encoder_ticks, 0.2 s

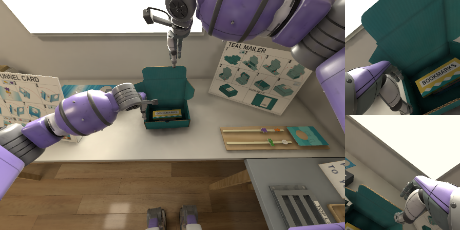R joints 120 26 -87 91 62 -81 67, 595 -38 1092, 0 0 -100, 100 0 0, 45, tips 15 17 125, 21 77 125, 4 77 125, -12 78 122. L joints 76 39 -71 111 27 -81 71, 516 107 883, 0 -1 -100, -100 -7 0, 70, tips 14 -3 124, 20 -87 125, 4 -89 125, -12 -90 122. Torso joints 452. Base. Camera 148 -5 1329, 59 -4 -80, -7 -100 0
3414,2341,1062,3086,2757,1125,2810,45,15,17,125,21,77,125,4,77,125,-12,78,122,2914,2495,1246,3312,2355,1124,2857,70,14,-3,124,20,-87,125,4,-89,125,-12,-90,122,452,0,0,2048

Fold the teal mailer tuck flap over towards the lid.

3411,2305,1057,3062,2751,1126,2825,45,14,17,125,21,76,125,4,77,125,-12,78,122,2902,2491,1236,3292,2351,1137,2856,54,15,-8,125,21,-87,126,4,-88,125,-12,-89,122,453,0,0,2048
